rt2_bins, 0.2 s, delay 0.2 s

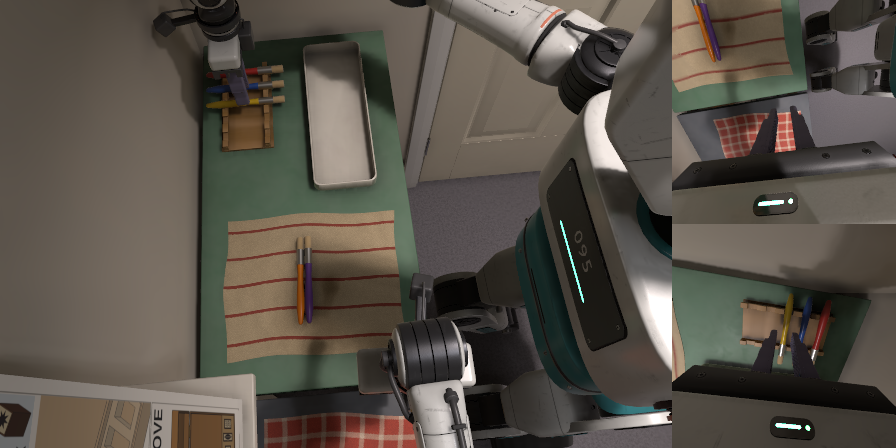R 563 -461 842, 0 0 -100, 0 -100 0, 26. L 346 99 892, 1 0 -100, -100 4 -1, 24. Base. Camera 423 176 1674, -1 -39 -92, -99 10 -3

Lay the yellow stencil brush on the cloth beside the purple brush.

0 128 128 128 128 128 128 203 128 128 128 128 128 128 208 128 128 128
